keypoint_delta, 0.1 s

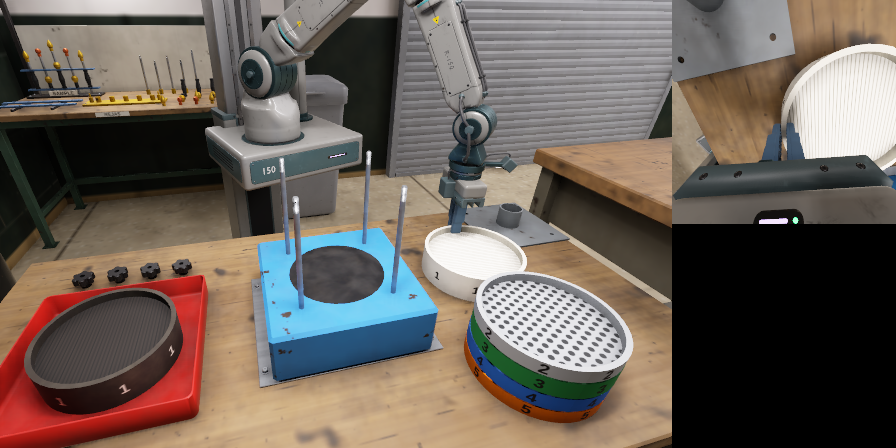R 265 401 692, -1 100 0, 13 0 -99, 7. Base. Camera 461, 0 50 87, 100 -1 0

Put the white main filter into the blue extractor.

R498461499502500492500500506 B500500500
